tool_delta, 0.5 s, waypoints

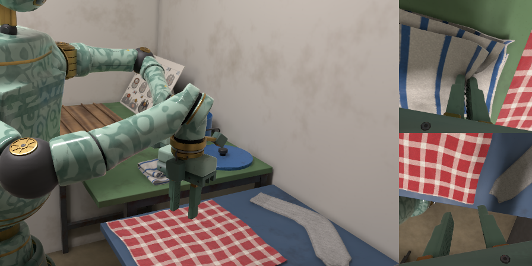R -4 400 705, 0 100 0, 81 0 -58, 36. L -71 517 1143, 6 99 -11, 46 -13 -88, 5. Base. Camera 537, 2 32 95, 100 -7 0

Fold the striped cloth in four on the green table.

R500500500 L500525486515499500501 B500500500
